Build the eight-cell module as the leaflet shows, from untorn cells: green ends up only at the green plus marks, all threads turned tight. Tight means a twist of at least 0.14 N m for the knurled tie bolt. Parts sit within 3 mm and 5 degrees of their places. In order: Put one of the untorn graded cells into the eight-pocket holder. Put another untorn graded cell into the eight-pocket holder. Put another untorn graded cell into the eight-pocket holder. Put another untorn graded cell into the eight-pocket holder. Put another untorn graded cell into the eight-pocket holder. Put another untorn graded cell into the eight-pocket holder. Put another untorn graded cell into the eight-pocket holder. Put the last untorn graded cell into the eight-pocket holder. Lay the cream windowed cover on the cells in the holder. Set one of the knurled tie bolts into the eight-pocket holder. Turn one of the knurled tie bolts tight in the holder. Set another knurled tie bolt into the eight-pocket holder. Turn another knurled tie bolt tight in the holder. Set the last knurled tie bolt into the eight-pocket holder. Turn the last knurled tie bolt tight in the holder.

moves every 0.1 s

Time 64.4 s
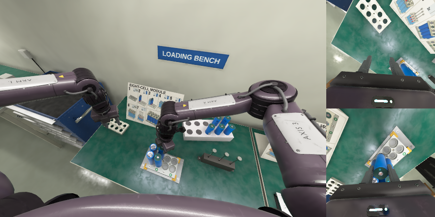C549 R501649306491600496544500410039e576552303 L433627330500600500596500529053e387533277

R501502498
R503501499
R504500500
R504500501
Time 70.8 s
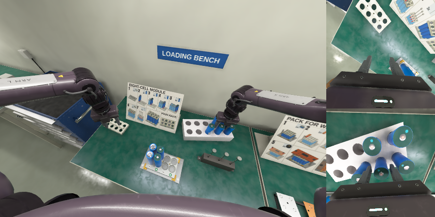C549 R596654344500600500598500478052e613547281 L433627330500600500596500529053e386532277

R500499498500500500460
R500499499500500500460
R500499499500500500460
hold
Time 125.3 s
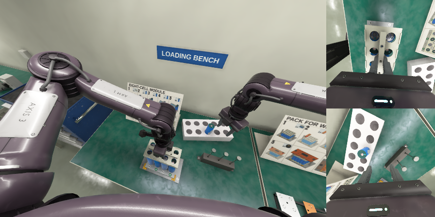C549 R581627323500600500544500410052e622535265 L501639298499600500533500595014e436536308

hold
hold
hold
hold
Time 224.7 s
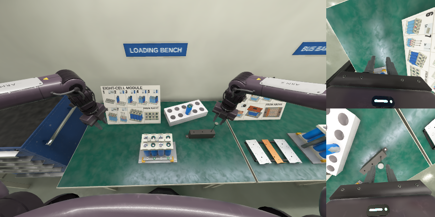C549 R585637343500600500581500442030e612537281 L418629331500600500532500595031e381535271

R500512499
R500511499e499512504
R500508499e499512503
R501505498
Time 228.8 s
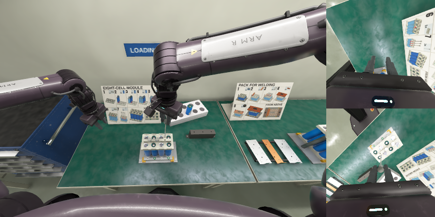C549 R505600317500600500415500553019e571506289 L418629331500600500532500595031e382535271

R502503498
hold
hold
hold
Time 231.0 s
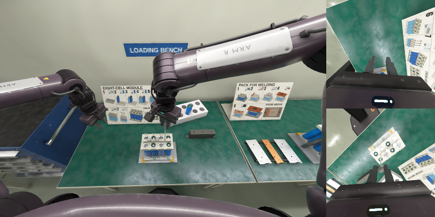C549 R504605316501600499416501554019e570508291 L418629331500600500532500595031e382535271

hold
hold
R501514499
R501531499
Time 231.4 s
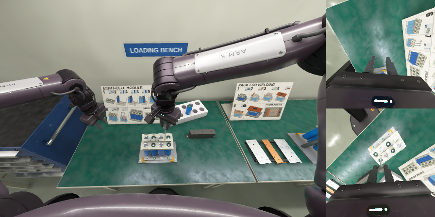C549 R504610316501600499416501554019e570509292 L418629331500600500532500595031e382535271

R501542499
R501546499
R501546498
R501543497
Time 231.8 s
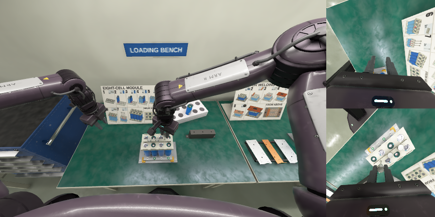C549 R504630316501600499416501554019e566520298 L418629331500600500532500595031e382535271

R501532498
R501520498
R501514498
R502512499500504500500
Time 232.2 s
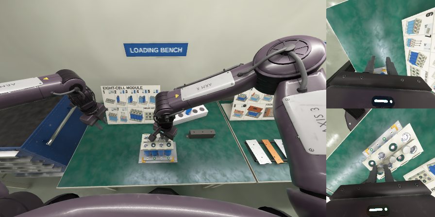C549 R504640316501600500416501554019e564527301 L418629331500600500532500595031e382535271

R501506499500523500500
R501502498500543500500
R501502498500552500500
R501502498500554500500
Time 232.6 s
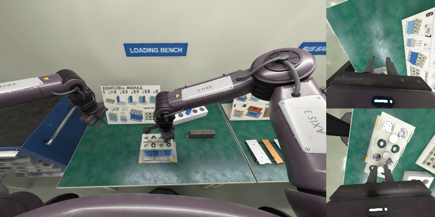C549 R504640316501600499455501589019e566532302 L418629331500600500532500595031e382535271

R501501498500555500500e507516503
R502501498500555500500
R502501498500554500500
R502501498500554500500
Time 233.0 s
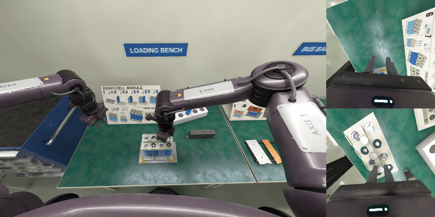C549 R504640316500600499544501590019e570539303 L418629331500600500532500595031e382535271

R502501498500555500500
R501501498500555500500e503512501
R501501498500555500500e499501500
R501501498500554500500e498500500
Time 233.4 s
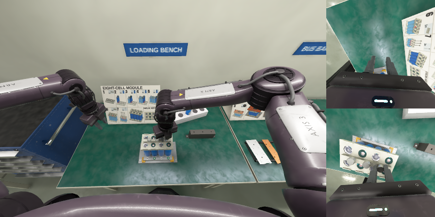C549 R504640316499600500596501528019e571542303 L418629331500600500532500595031e382535271

R501501498500554500500e498500500
R501501498500555500500e499503501
R501501498500555500500e498500501
R501501498500554500500e498501501
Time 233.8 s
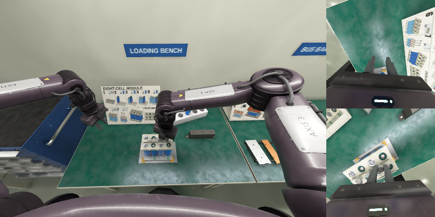C549 R504641316499600500591501457019e572543303 L418630331500600500532500595031e382535271

R501501497500554500500e497500500 Le501502502
R501501498500555500500e497500500
R501501498500554500500e497500500
R501501498500554500500e497502501
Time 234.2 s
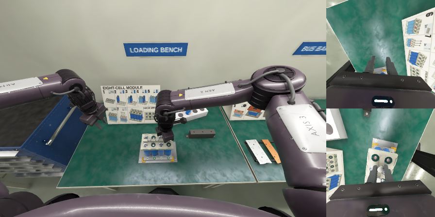C549 R504640316500600501521501402019e571542303 L418629331500600500532500595031e382535271

R501501498500555500500e496501501
R501501498500555500500e497500500
R500501498500554500500e496498500
R500501498500554500500
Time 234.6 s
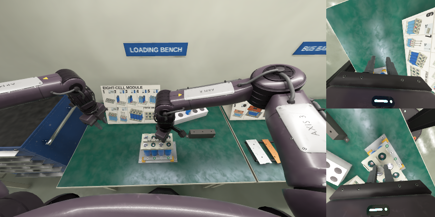C549 R504640316501600501442501419019e570541303 L418629331500600500532500595031e382535271

R501501498500554500500e498503501
R501501498500551500500e498501501
R501501499500532500500
hold
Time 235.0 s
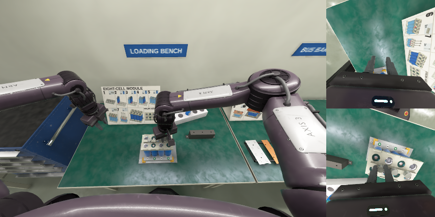C549 R504642316501600500406501465019e571544304 L418630331500600500532500595031e382535271

hold
hold
R501501499500500500511
hold
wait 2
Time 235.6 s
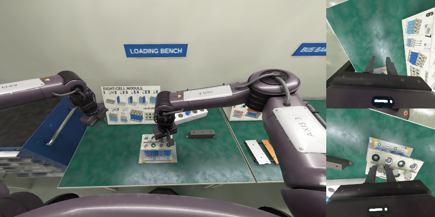C549 R504642316501600500406501465030e571544304 L418630331500600500532500595031e382535271

R501499499500496500500
R501499498500477501500
R501499498500456501500
R501499499500447501500e494484499
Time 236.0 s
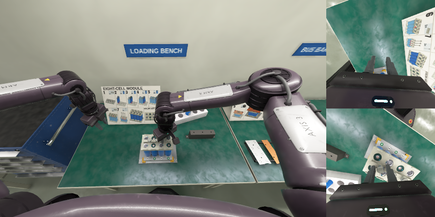C549 R504642316500600500424500435030e571543303 L418630331500600500532500595031e382535271

R501499499500446501500
R501499499501446500500
R500499499501446500500e491486499
R501499499500446500500
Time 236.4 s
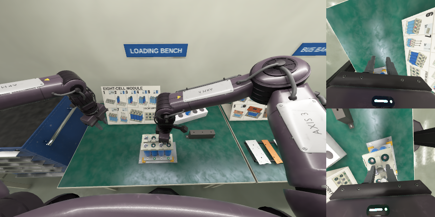C549 R504642316500600500496500400030e568536303 L418630331500600500532500595031e382535271

R502499499500446500500e490483497
R502500499500446500500
R501499499500447500500
R500499498500447500500e487484496
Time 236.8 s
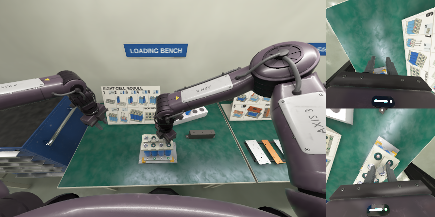C549 R504642316500600500570500429030e564529301 L418630331500600500532500595031e382535271

R501499499501446500500
R501499499500446500500
R501500499500446501500
R501500499500446501500e494494498
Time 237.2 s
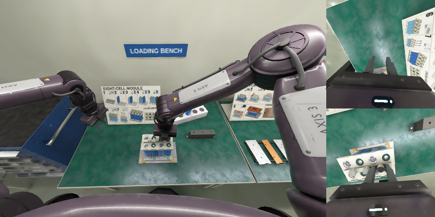C549 R504642316500600500600500503030e559522299 L418630331500600500532500595031e382535271

R502499499500446500500e497499500
R501499499500446500500e497500500
R501500499500446500500e498500500
R501499498500446500500e500502501
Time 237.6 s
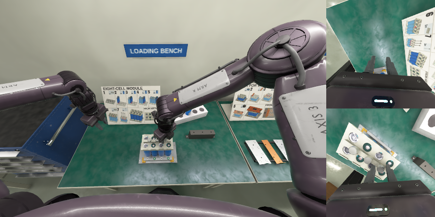C549 R504642316500600500565500576030e557521299 L418630331500600500532500595031e382535271

R501499498500447500500e499500500
R501500499500447501500e499501500
R501500499500446501500e500502501
R502499499500446500500e498500500
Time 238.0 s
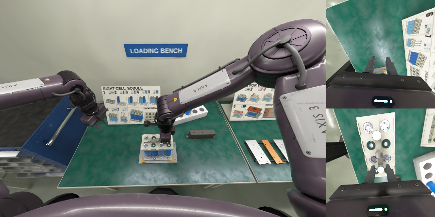C549 R504642316500600500489500599030e558521299 L418630331500600500532500595031e382535271

R501499499501446500500e498500500
R501500499500446500500e500502501
R501499499500450500500e499502501
R501499499500469500500
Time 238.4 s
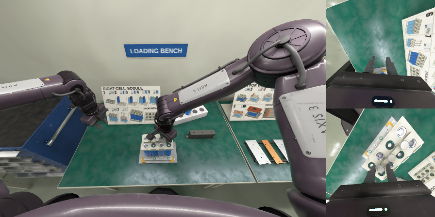C549 R504642316500600500421500561030e558521299 L418630331500600500532500595031e382535271

R501499498500489500500
hold
R501500499
R501500499500501500470
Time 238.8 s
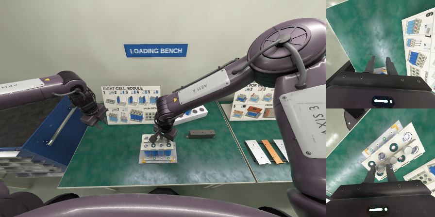C549 R504642316500600500415500553030e557520299 L418630331500600500532500595031e382535271

hold
R501499499
hold
hold
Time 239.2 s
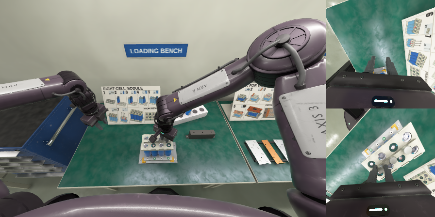C549 R504642316500600500416500554019e557521299 L418630331500600500532500595031e382535271

hold
R502499499500503500500
R501499499500523500500
R501499499500544500500
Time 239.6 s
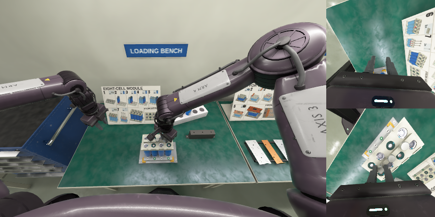C549 R504642316500600500431500572019e559522299 L418630331500600500532500595031e382535271

R501499499500552500500
R501499498500553500500
R502499498500554500500
R502499498500554500500
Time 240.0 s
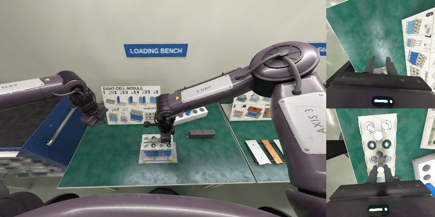C549 R504642316500600500506500600019e564529301 L418630331500600500532500595031e382535271

R502499498500554500500
R502499498500554500500e506515503
R501499498500554500500
R501499498500553500500
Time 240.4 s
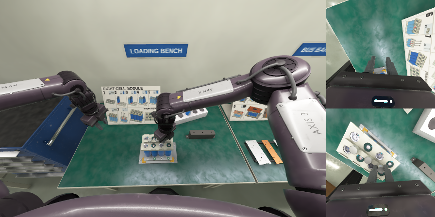C549 R504642316500600500577500564019e568536303 L418630331500600500532500595031e382535271

R501499498500554500500
R501499498500554500500
R501499498500554500500e503513501
R501499498500554500500
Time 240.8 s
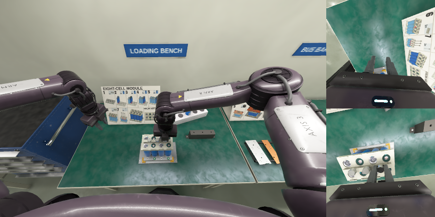C549 R504642316500600500600500497019e571543303 L418630331500600500532500595031e382535271

R501499498500554500500e501504501
R501499498500553500500e499500500
R501499498500553500500e498497500 Le502501503
R501499498500554500500e498501500
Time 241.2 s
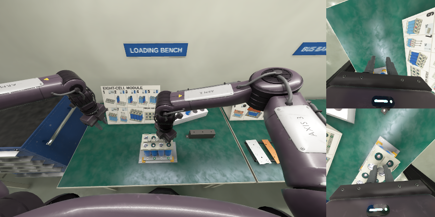C549 R504642316500600500558500419019e571544303 L418630331500600500532500595031e382536270

R501499498500554501500e499497500
R501499498500554501500
R501499498500554500500e500502501
R501498498500554500500e497498500
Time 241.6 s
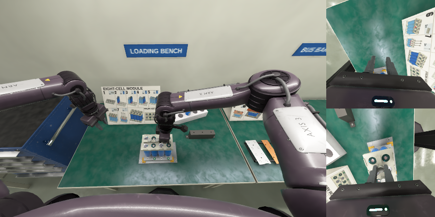C549 R504643316500600500489500401019e571545303 L418631331500600500532500595031e382535271

R501498498500554500500e497497500
R501498498500554500500e499502500
R501498499500554500500
R501498499500550501500e501510500
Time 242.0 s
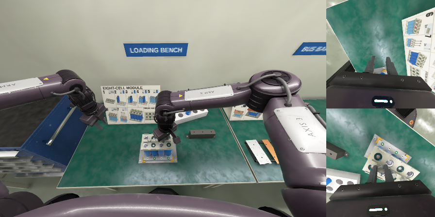C549 R504641316500600500414500448019e572545303 L418629331500600500532500595031e382535270

R501498499500531501500
hold
hold
R501498499500500500500
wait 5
R501497499
hold
hold
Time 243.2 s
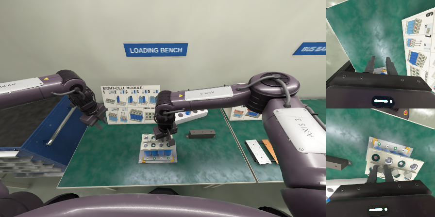C549 R504641316500600500407500465019e572546303 L418629331500600500532500595031e382535271

R501497499500500500511
hold
hold
hold
hold
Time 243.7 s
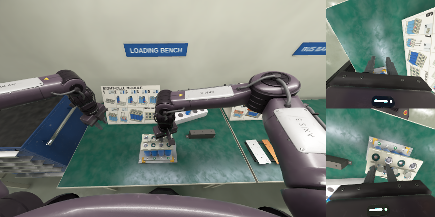C549 R504641316500600500406500465030e572546303 L418629331500600500532500595031e382535271

hold
R501500499500488500500
R501500499500466500500
R501499498500451500500e495487500
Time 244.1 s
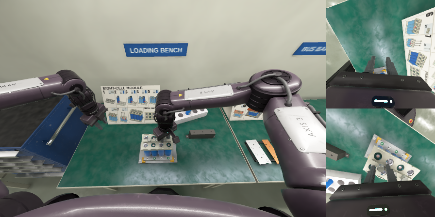C549 R504641316500600500424500435030e572545303 L418629331500600500532500595031e382535271

R501499498500447500500
R501499499500446500500
R501500499500446500500e493484499
R501499499500446501500
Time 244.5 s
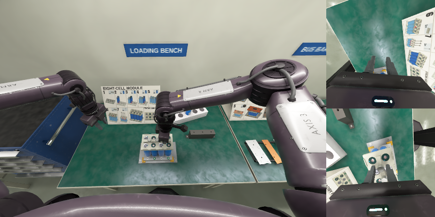C549 R504641316500600500495500400030e569538303 L418630331500600500532500595031e382535271

R501499498500446500500
R502499498500446500500
R501499499500446500500e490484498
R501499499500446501500
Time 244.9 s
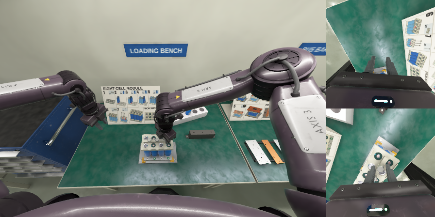C549 R504642316500600500570500429030e566532302 L418630331500600500532500595031e382535271

R501500499501446501500e489485497
R501500498501446500500
R501499499500446500500
R501499499500446500500e486483494
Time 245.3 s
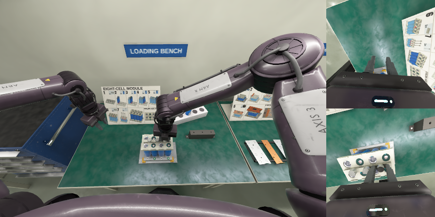C549 R504642316500600500600500504030e561526301 L418631331500600500532500595031e382535271

R501499499501447500500
R501499498500447500500e493494498
R501499499500446500500e499500500
R501500499500446501500e498500500
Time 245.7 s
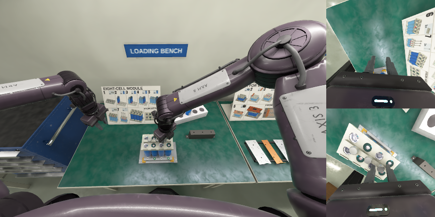C549 R504642316500600500565500576030e558521299 L418630331500600500532500595031e382535271

R501499499500446500500e499500500
R502499499500446500500e499502501
R501500499500446500500e498500500
R501499499500446500500e500502501
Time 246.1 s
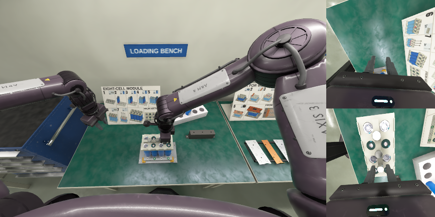C549 R504642316500600500488500599030e557520299 L418630331500600500532500595031e382535271

R501499499500446500500e500503501
R501499499500447500500e498500500
R501500498500446500500e497500500
R501500498500458500500e499502501
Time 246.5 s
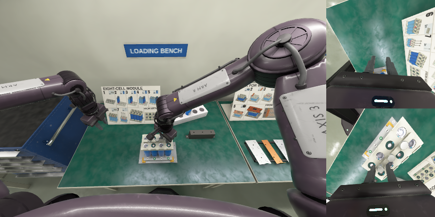C549 R504642316500600500426500567030e557520299 L418630331500600500532500595031e382535271

R501499499500481500500
hold
R502499499500500500500
hold
R501500499500500500470
hold
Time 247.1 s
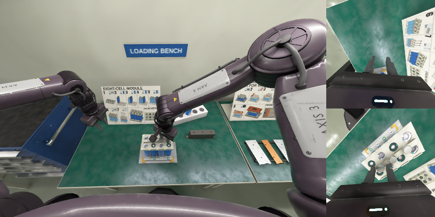C549 R504642316500600500415500553030e557521299 L418630331500600500532500595031e382535271

hold
hold
hold
hold
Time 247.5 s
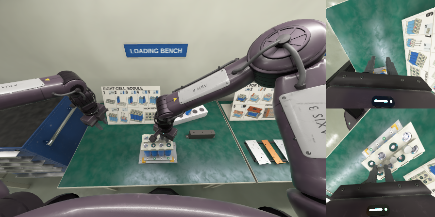C549 R504642316500600500415500553019e557521299 L418630331500600500532500595031e382535271

hold
hold
R501499499500512501500
R501499499501534501500
R501499499501549500500
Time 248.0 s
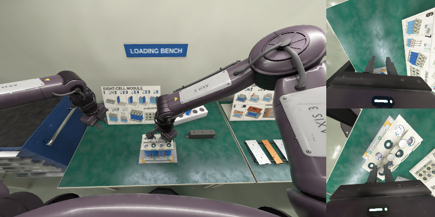C549 R505642316500600500438500579019e560523299 L418630331500600500532500595031e382535271

R501499499500553500500
R501499499500554500500
R501499499500554500500
R501499499500554500500
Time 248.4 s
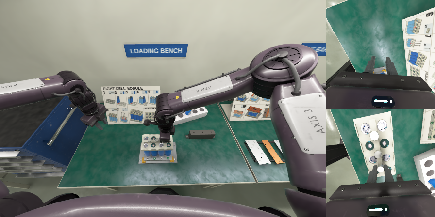C549 R504642316500600500505500600019e565530302 L418630331500600500532500595031e382535271

R501499499500554500500e507514503
R501499499500554500500
R501499499500554500500
R501499499500554500500
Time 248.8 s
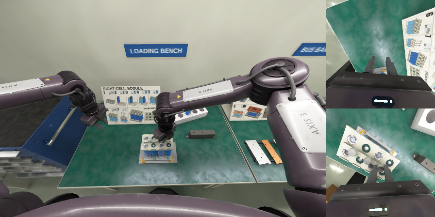C549 R504642316500600500583500556019e569537303 L418630331500600500532500595031e382535271

R501499499500554500500
R501499499500554500500e503512501
R501499499500554500500
R501499499500554500500e502506501
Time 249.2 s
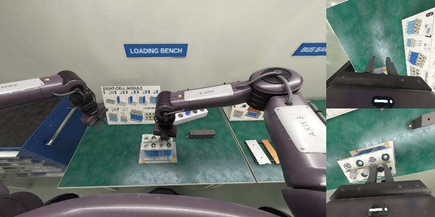C549 R504642316500600500597500477019e571543303 L418630331500600500532500595031e382535271

R501498499500554500500e499503500 Le501501503
R501498499500554500500e498498500
R501498499500554500500e498500500
R501498499500553500500e499501500
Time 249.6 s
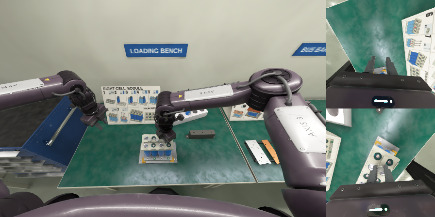C549 R504642316500600500557500418019e571544303 L418630331500600500532500595031e382536271

R501498499500554500500e498500500
R501498499500554500500e498500500
R501498499500554500500e498499501 Le502496503
R501498499500554500500e499499501
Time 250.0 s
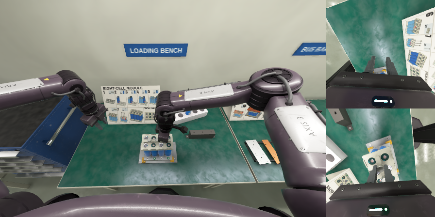C549 R504642316500600500469500405019e571544303 L418630331500600500532500595031e382536271

R501498499500554500500e498498500
R501498499500554500500
R501498499500554500500
R501498499500542500500e503509501
